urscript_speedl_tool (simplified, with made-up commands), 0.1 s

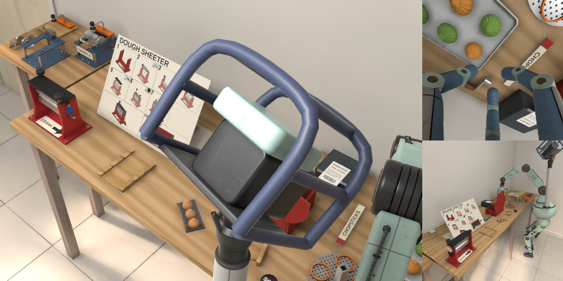R 477 1097 883, 8 99 11, -84 1 55, 35, tips 0 -32 146, 20 11 147, -19 11 146. Base. Camera 2076, 0 69 73, 100 0 0

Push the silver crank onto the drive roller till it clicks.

speedl(in_tool([-0.122, -0.053, 0.080, 0.02, -0.04, -1.38]), a=5)
rq_move(192)
set_thumb([0.000, 0.000, 0.000])
set_index([0.000, 0.000, 0.000])
set_middle([0.000, 0.000, 0.000])
set_base([0.000, 0.000, 0.00])
